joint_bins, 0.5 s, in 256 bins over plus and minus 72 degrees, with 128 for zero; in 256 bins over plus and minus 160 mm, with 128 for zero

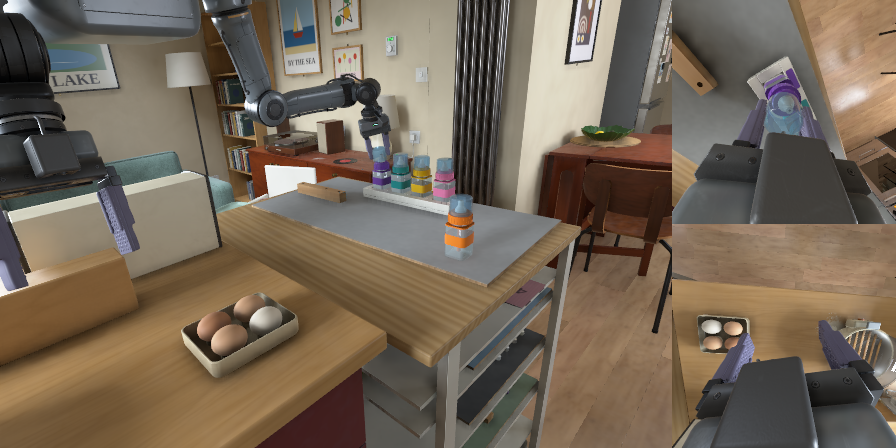R joints -12 -8 20 130 -12 -97 -10, 385 -342 279, 33 -9 -94, -2 -100 9, 94. L joints -3 13 71 88 -55 -84 114, 210 687 163, 4 22 -98, 78 60 17, 48. Torso joints 715. Base. Camera 805 -491 436, -52 77 -37, 84 53 -7

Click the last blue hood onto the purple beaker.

128 128 128 128 128 128 128 255 130 132 128 121 129 129 127 103 128 128 128 128
